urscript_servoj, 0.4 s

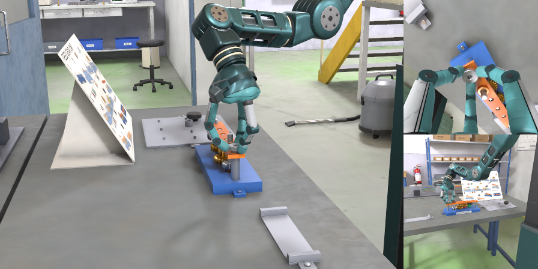R joints -4 33 65 40 -101 89, 546 98 96, 0 0 -100, 19 -98 0, 23, tips 0 -21 152, 16 9 151, -17 10 152. Torso joints 839. Camera 1051 1047 429, -40 -87 -28, -91 42 -2
servoj([-0.0612, 0.5755, 1.1337, 0.7019, -1.7574, 1.5606])
rq_move(216)
set_thumb([0.000, -0.021, 0.152])
set_index([0.016, 0.009, 0.151])
set_middle([-0.017, 0.010, 0.152])
set_torso([0.839])

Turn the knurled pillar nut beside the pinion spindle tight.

servoj([-0.0896, 0.4114, 1.4140, 0.5498, -1.3921, 2.2272])
rq_move(241)
set_thumb([0.000, -0.013, 0.148])
set_index([0.008, 0.004, 0.147])
set_middle([-0.007, 0.004, 0.147])
